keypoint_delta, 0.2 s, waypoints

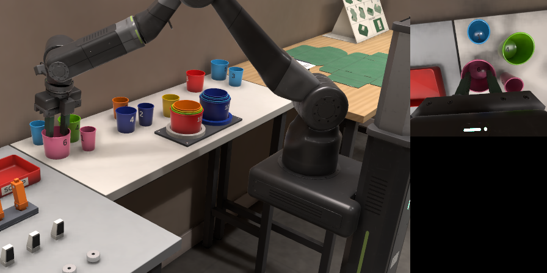R -348 615 1284, -12 99 10, 62 0 78, 34. Base. Camera 1478, 3 42 91, 100 -6 0

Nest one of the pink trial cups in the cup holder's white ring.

R500506500500499499500499499 B500500500
